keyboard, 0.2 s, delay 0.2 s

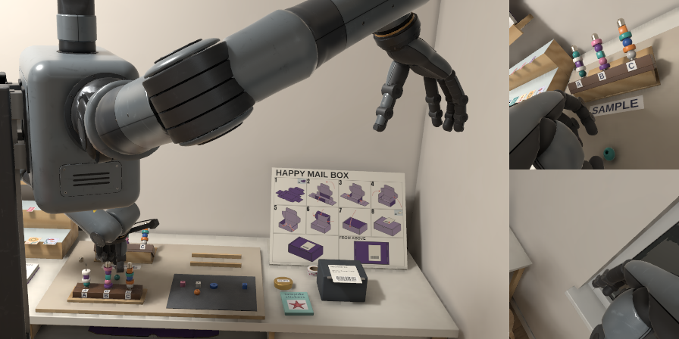R 252 175 893, 0 100 0, 92 0 40, 96, tips 17 -13 122, 29 106 123, 6 107 125, -18 107 121. L -345 734 1474, 1 100 0, 55 0 -83, 14, tips 17 -25 108, 26 -68 109, 6 -44 74, -13 -40 67. Base. Camera 782, 1 28 96, 100 -5 0

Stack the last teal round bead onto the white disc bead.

L> w1
